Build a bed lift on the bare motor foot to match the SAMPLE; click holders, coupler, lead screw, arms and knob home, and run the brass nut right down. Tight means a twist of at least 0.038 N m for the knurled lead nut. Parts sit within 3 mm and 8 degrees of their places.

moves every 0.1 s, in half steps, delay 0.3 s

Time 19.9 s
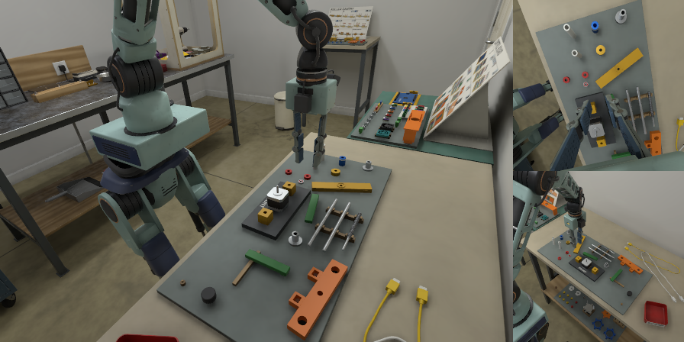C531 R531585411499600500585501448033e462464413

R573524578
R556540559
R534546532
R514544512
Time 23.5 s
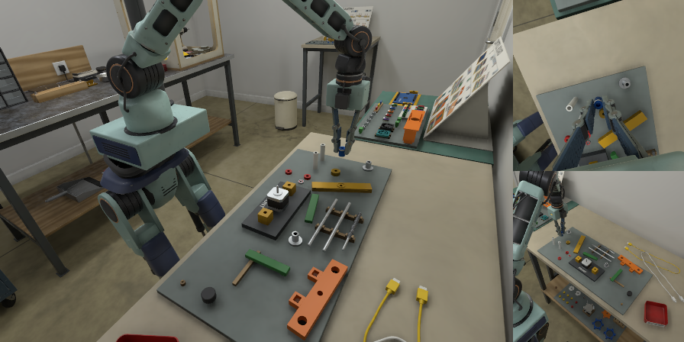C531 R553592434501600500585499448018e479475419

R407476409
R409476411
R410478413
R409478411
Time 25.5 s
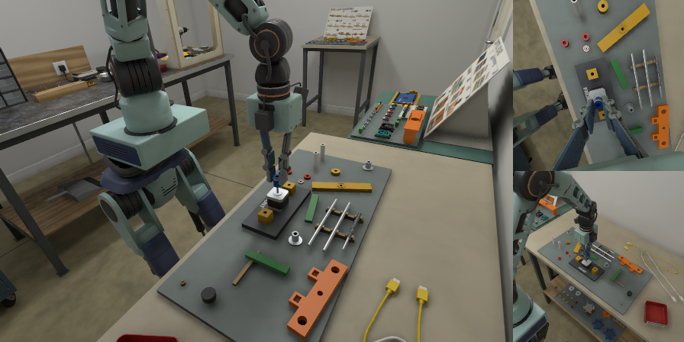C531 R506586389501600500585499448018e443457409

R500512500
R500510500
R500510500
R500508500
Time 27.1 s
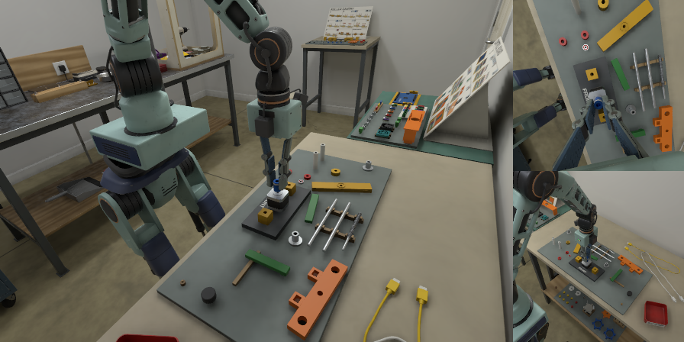C531 R506589389501600500585499448018e445458408

hold
R500498500
R500480500
R500460498500500500492
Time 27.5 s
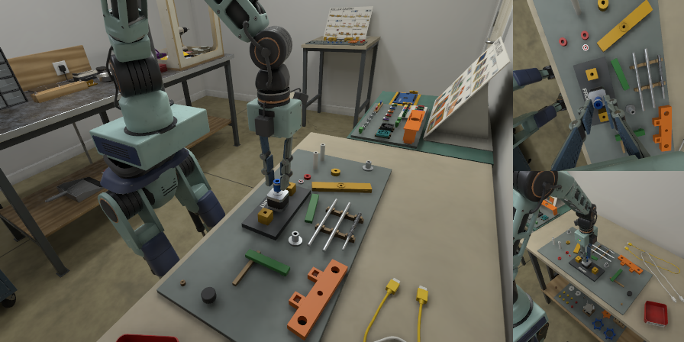C531 R506589389501600500585499448026e444458408

R511452483502500498500
R528460466507500497500
R543490446509500495500
R553522433511500496500
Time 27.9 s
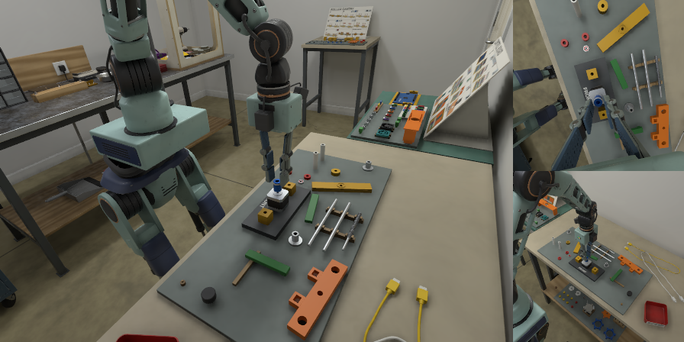C531 R506585388501600500585499448020e442457410

R556538426511502496500
R556544428509502493500
R545550442507500493500
R533560457505500495500
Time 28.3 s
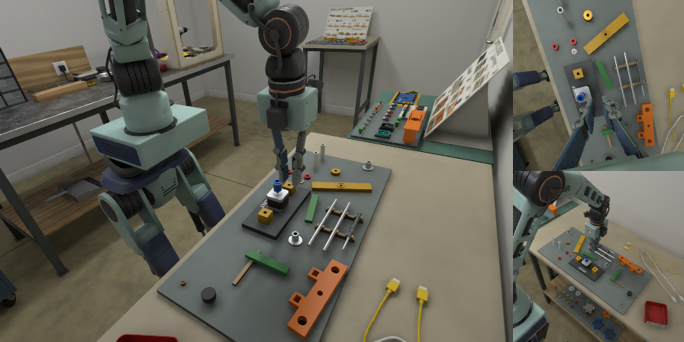C531 R516583376504600507585500448018e447465397

R518556476
R507542493
R502522500
hold
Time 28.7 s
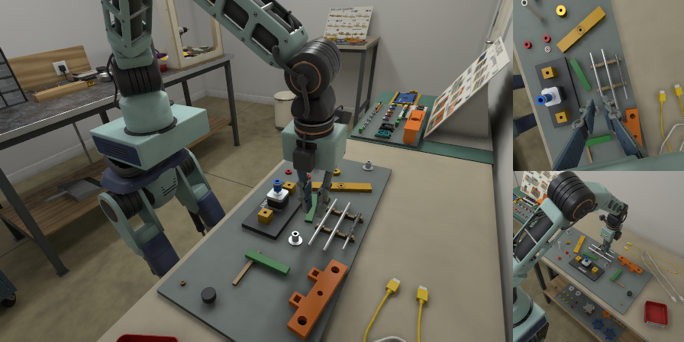C531 R524593365507599513585501447018e452476387

hold
hold
R500520500
R500538502
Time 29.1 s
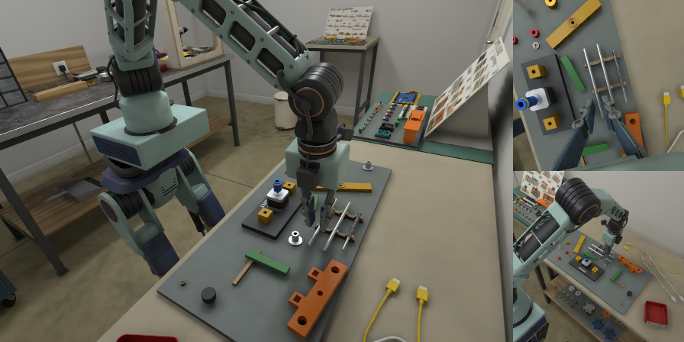C531 R525599364507599512585500447018e454479385

R500540502
R500526502500498498500
R500512502
R500504500
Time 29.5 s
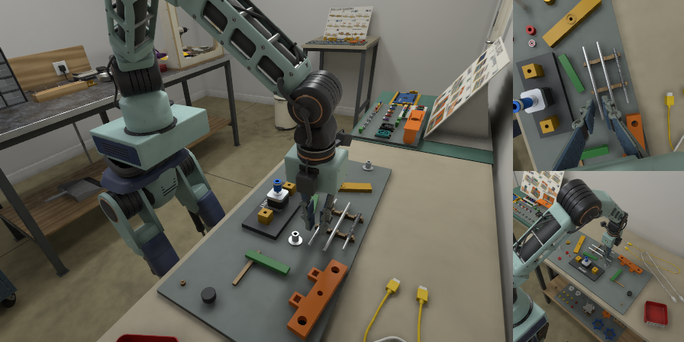C531 R525603364507599512585500447018e455481384

hold
R500500500500500500482
hold
hold
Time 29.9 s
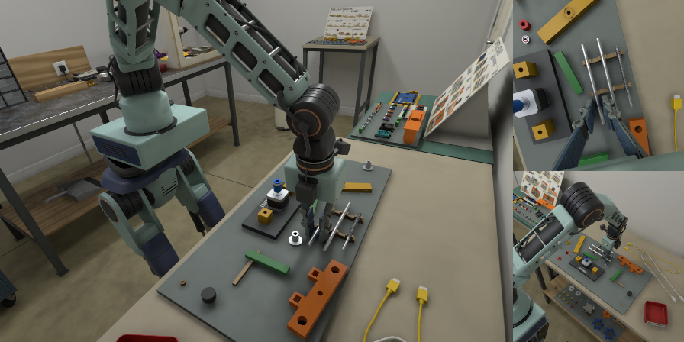C531 R525607364508599512585500448018e456482382

hold
hold
hold
R500478500
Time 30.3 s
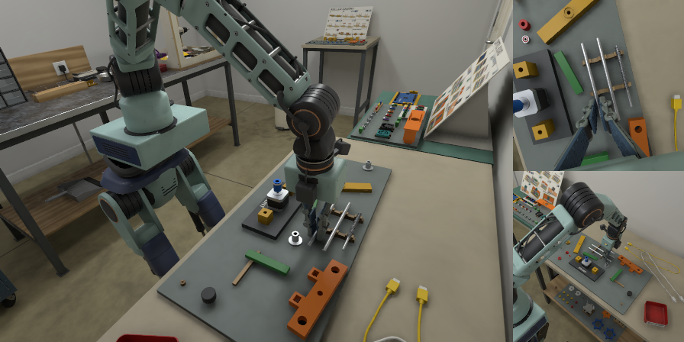C531 R525607364508599512585500448007e456482382

R500452500
R500426500
R498408500498500502500
R493392503491500505500e473448542
R489386508483498507500
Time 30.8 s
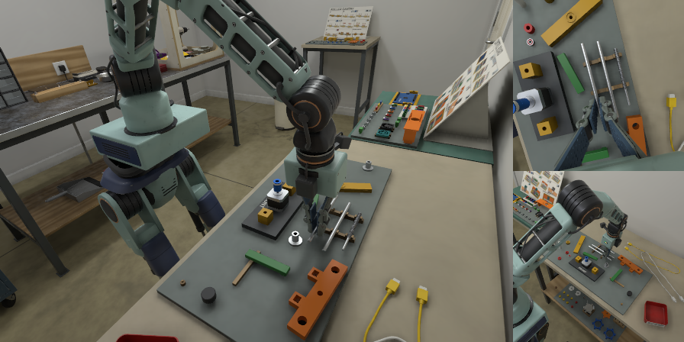C531 R525602364508599512585499448007e454480384

R475406514465492515500
R467432519448490522500
R462450520441490525500
R463458518441490525500
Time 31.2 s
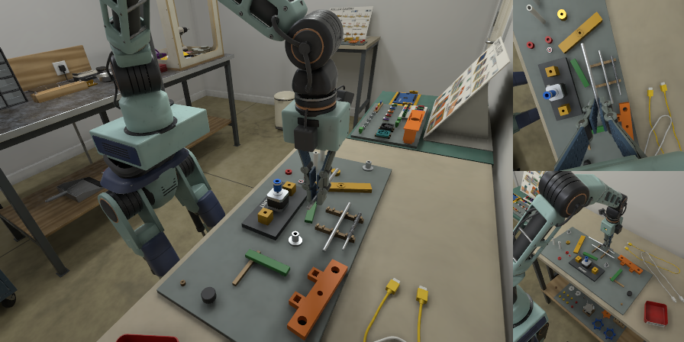C531 R523577365505600501586497449007e448464399

R461462518439490525500
R462462520439490525500
R462462520439490525500
R463462518439490525500
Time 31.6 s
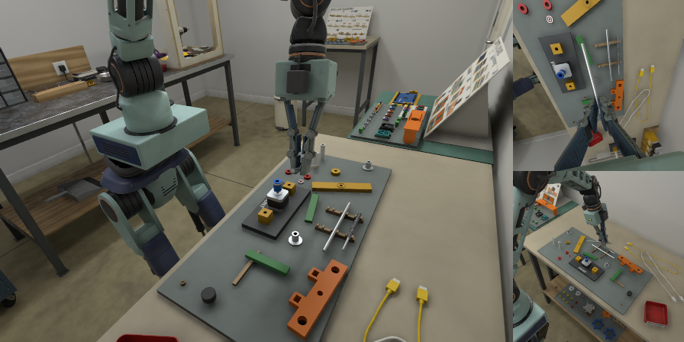C531 R515566369489591459591492459007e450456420

R462462520439488525500
R464468521441490525500
R466492521441492525500
R469524519446492524500
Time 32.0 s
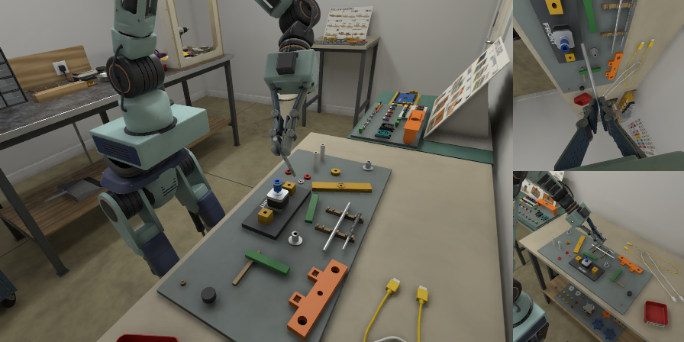C531 R507558373480565426594492468007e454456427

R480552513463492517500
R489568508480496509500e583572497
R495560503e556554491
R500542500
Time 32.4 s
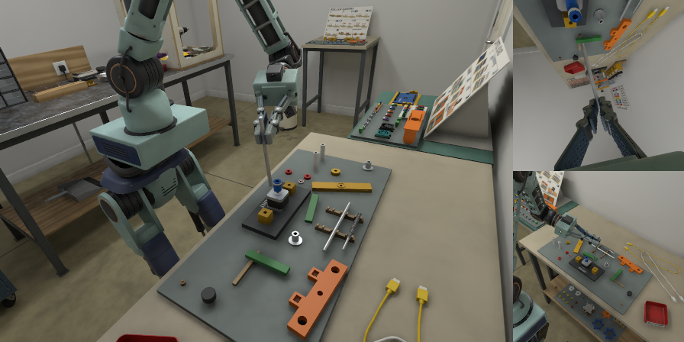C531 R500557378479524405597498478007e470464432

R498522500
hold
hold
hold
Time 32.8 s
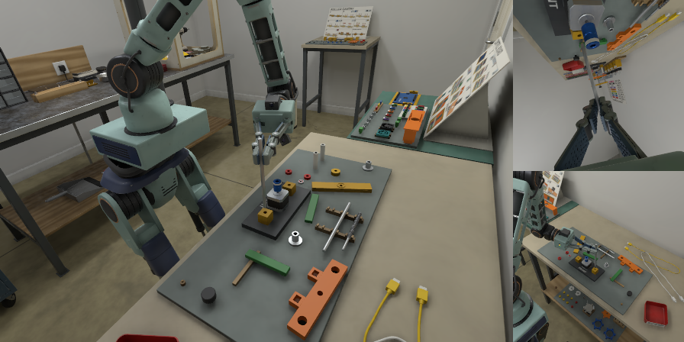C531 R498569379479514403598500479007e484477432

R500506500
R502510500
R502510500
R500508500
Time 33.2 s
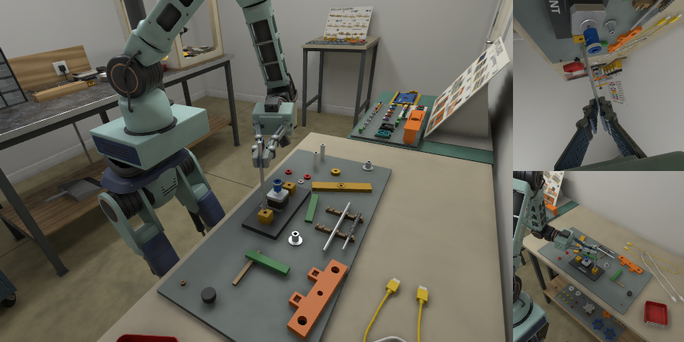C531 R498570379480515403598500479007e484477431

R498510500
R500510500
hold
hold
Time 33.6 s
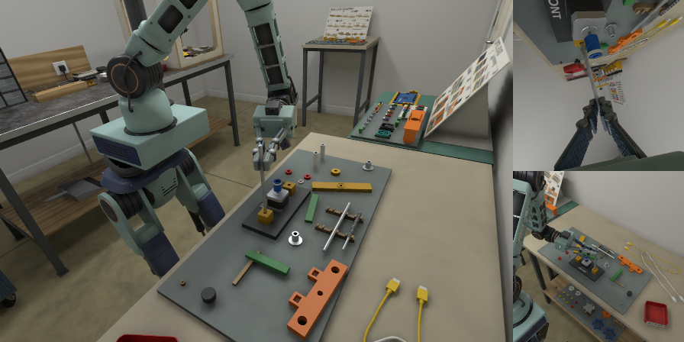C531 R498572379480515403598500479007e485479431

hold
R500516500
R500530500498498500500
R500530500
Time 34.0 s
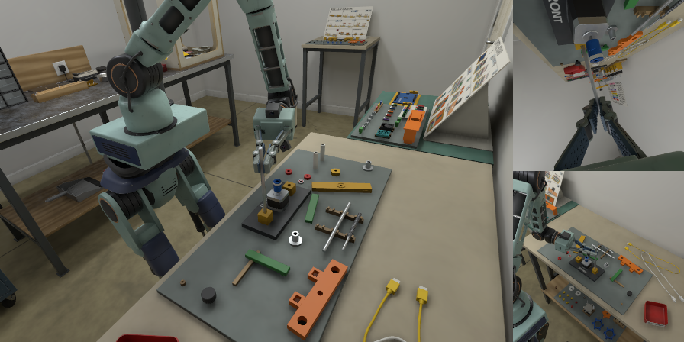C531 R498573379480515403598500479007e486480431

R500522500
R500512500
R500504500
hold
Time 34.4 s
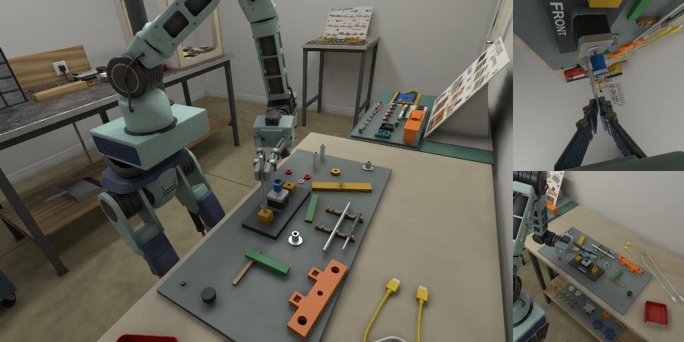C531 R498578379480514403598500480007e489484432

hold
hold
R500500500500500500515
R500500500500500500508
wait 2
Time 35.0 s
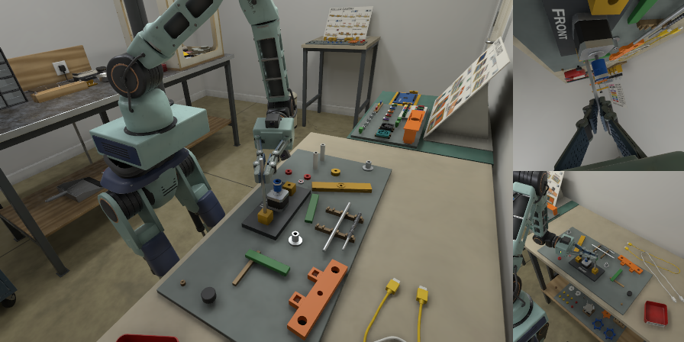C531 R498579379480514403598499480008e490485431

R501498504
R505494521
R510488540500500498503
R521478550509502495500
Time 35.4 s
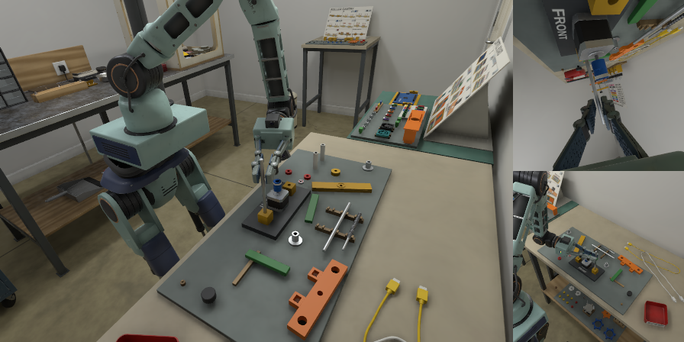C531 R498579379480514403598499480015e490485431

R534476542522506491500
R547498509539510486500
R558524479554512480500
R562534463561512475500e440456428
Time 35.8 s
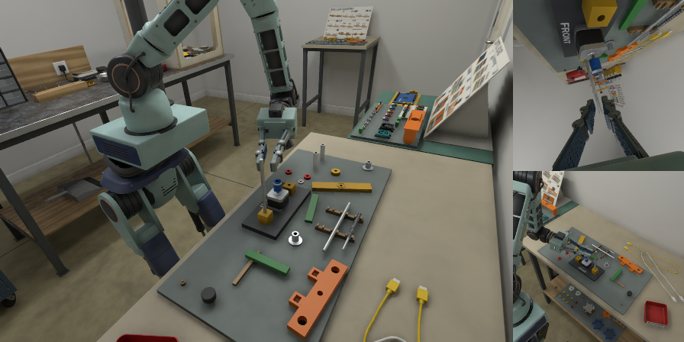C531 R502576388480520404598498479018e489482435

R565534461563510473500e441468426
R567534462563510473500e447480427
R566536464561510473500e455494424
R566536464561510473500
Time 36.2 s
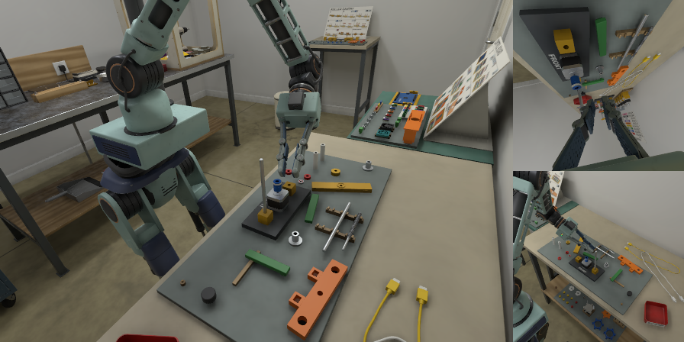C531 R514580384478558422595493468018e478472425

R564534463561510475500
R564532463561512473500
R564534463561512473500
R560530467557510474500
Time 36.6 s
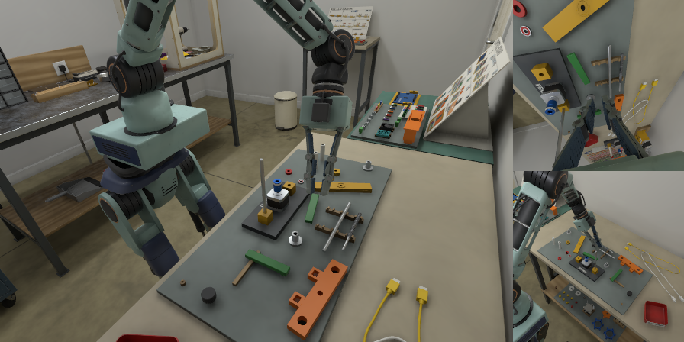C531 R531588375489592463590493456018e467473404

R549528471548508479500
R533530481533506485500
R520532489520504491500
R507522495509502495500
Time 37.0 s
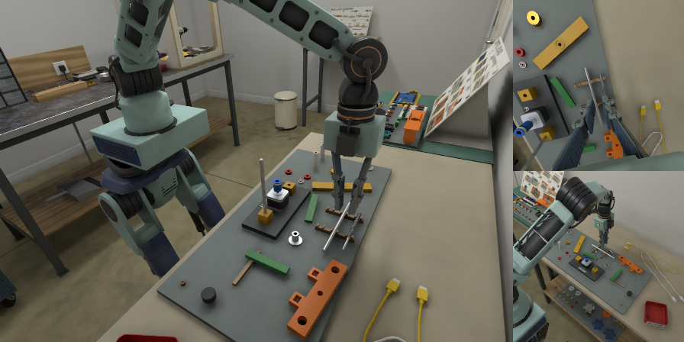C531 R543594368504600503585498447018e463487383

hold
hold
hold
R500520502500498500500
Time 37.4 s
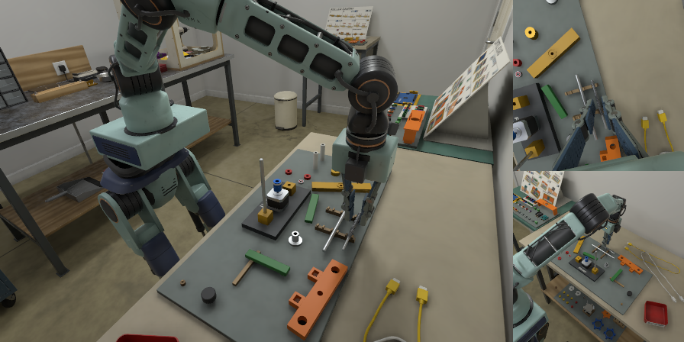C531 R546599366508599512584500446018e462493378

R497538504500496500500
R498540502500496500500
R498528500
R498514500
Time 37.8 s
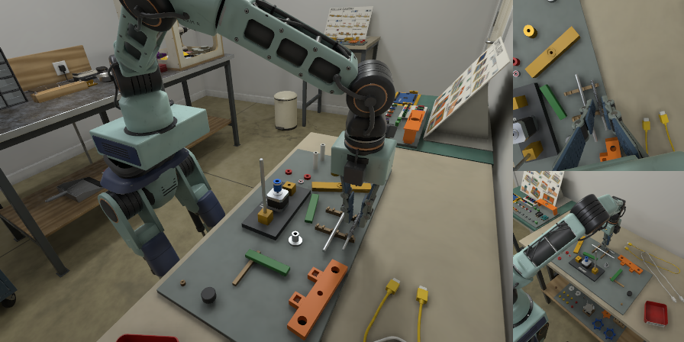C531 R546601367508599512584500446018e463494378

hold
R500500500
R500500500500500500482
hold
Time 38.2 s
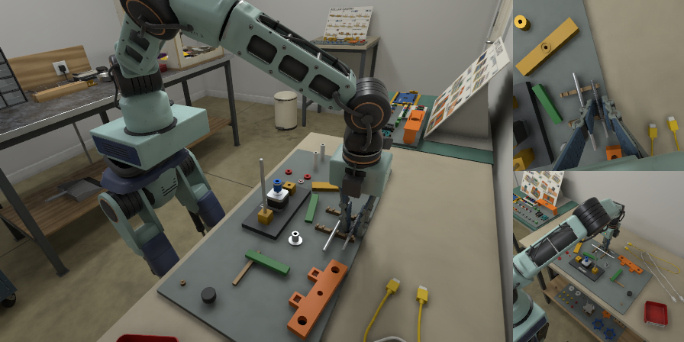C531 R545607367508599512585500448018e464496377

hold
hold
hold
hold
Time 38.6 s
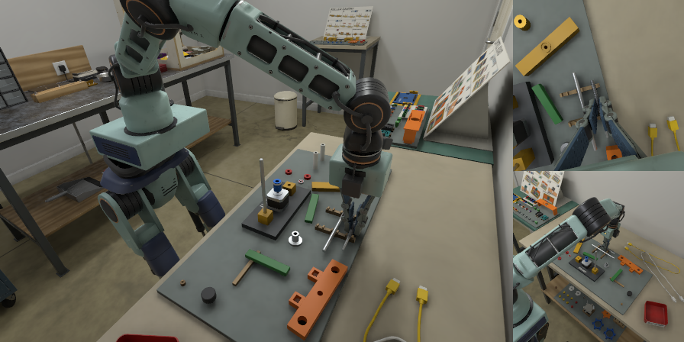C531 R545607367508599512585500448007e464496377

R500478500e490492498
R500452500
R498428502498500500500
R493416505491498503500
R473426516472492510500
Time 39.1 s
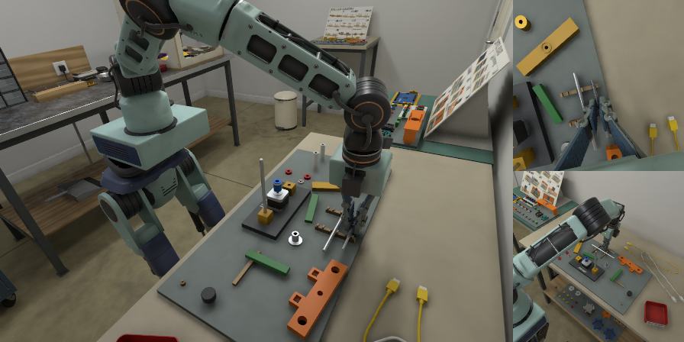C531 R545605367508599512585500448006e463496377

R455446527453486515500
R446464534440486519500
R444472534438486519500
R446476532440484519500e517454596
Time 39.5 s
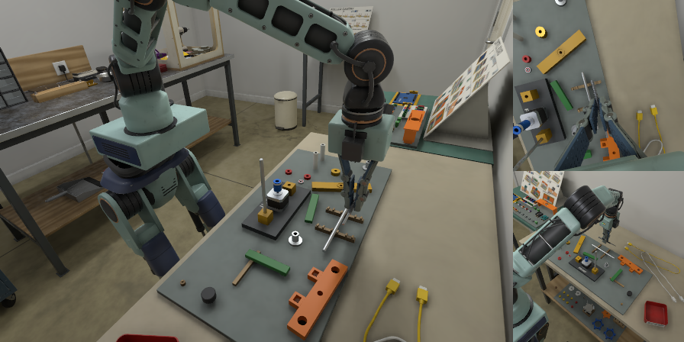C531 R543589368505600503587497450006e460484384

R444476532440484521500
R447476530440486519500
R446474532438484519500
R446474534438484519500
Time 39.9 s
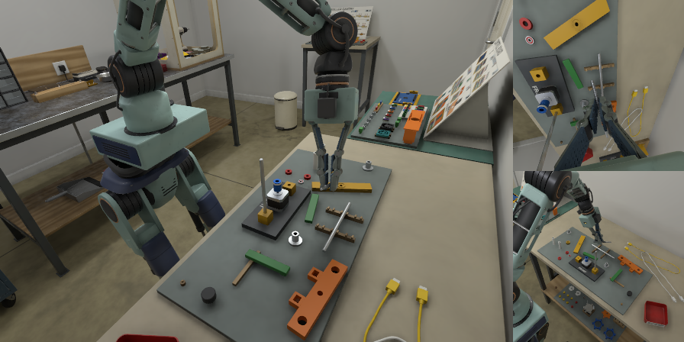C531 R529582377494589454593488466006e463466411

R448474534438486519500
R450474535440486519500
R450478533442488519500
R457488528449488516500
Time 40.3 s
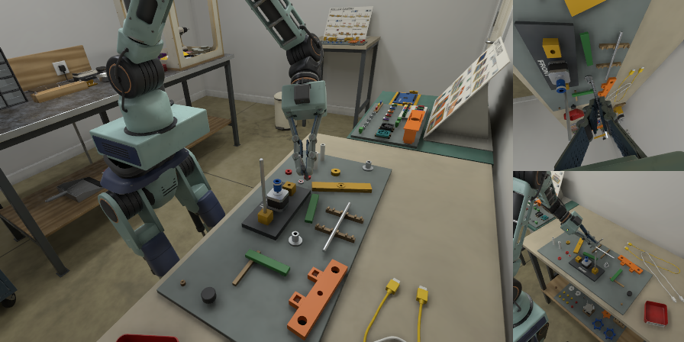C531 R517576384492558419598489483006e472467426

R466502525460490512500
R479518515477496506500e550554518
R491528505489498504500
R498522500
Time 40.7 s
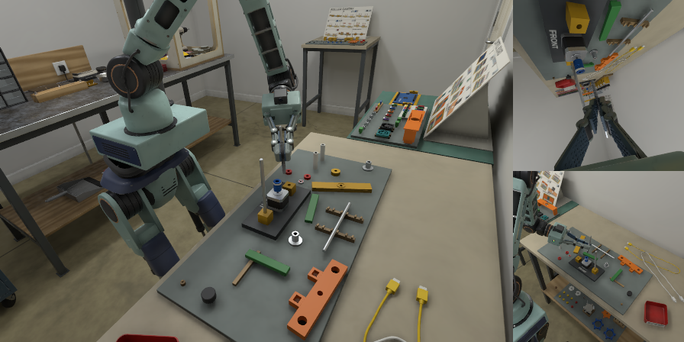C531 R508572390496525403600496495006e482475435

hold
hold
hold
R500504500
